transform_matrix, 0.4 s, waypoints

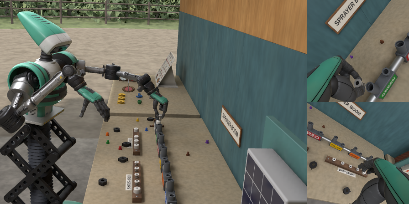R 449 -393 1123, 0 0 -100, 100 0 0, 96, tips 15 -12 123, 21 106 124, 4 106 125, -13 107 122, -28 104 102. L 662 87 993, 5 2 -100, -99 15 -4, 3, tips 15 -33 124, 16 -58 126, 6 -45 63, -11 -43 56, -22 -42 51. Base. Camera 962 -1809 1632, -17 94 -28, 98 19 4
right matrix: -0.001 1.000 -0.001 0.449 1.000 0.001 0.000 -0.393 0.000 -0.001 -1.000 1.123; gripper: 0.096; thumb: 0.015 -0.012 0.123; index: 0.021 0.106 0.124; middle: 0.004 0.106 0.125; ring: -0.013 0.107 0.122; little: -0.028 0.104 0.102
left matrix: -0.150 -0.988 0.046 0.662 -0.989 0.150 0.015 0.087 -0.022 -0.043 -0.999 0.993; gripper: 0.003; thumb: 0.015 -0.033 0.124; index: 0.016 -0.058 0.126; middle: 0.006 -0.045 0.063; ring: -0.011 -0.043 0.056; little: -0.022 -0.042 0.051
base: 0.000 0.000 0.000

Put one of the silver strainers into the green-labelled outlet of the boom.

left matrix: -0.149 -0.987 0.061 0.661 -0.988 0.150 0.022 0.083 -0.031 -0.057 -0.998 0.983; gripper: 0.000; thumb: 0.016 -0.043 0.122; index: 0.017 -0.049 0.123; ring: -0.010 -0.043 0.056; little: -0.022 -0.042 0.050
